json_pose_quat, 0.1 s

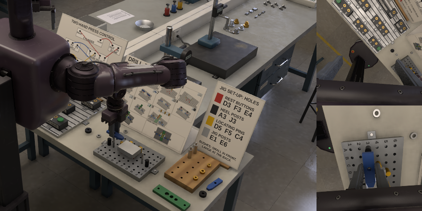R 371 -137 101, 0 -1 -100, 100 -9 0, 22. L 367 250 454, 0 0 -100, 64 -77 0, 110. Base. Camera -858 -992 1274, 73 39 -57, 52 -85 8
{"right": {"position": [0.371, -0.137, 0.101], "rotation": [0.003, 0.737, 0.676, -0.001], "gripper": 0.022}, "left": {"position": [0.367, 0.250, 0.454], "rotation": [0.001, 0.940, 0.341, 0.000], "gripper": 0.110}, "base": [0.000, 0.000, 0.000]}

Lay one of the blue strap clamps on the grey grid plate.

{"right": {"position": [0.370, -0.136, 0.096], "rotation": [0.003, 0.736, 0.677, -0.001], "gripper": 0.011}, "left": {"position": [0.367, 0.250, 0.453]}}
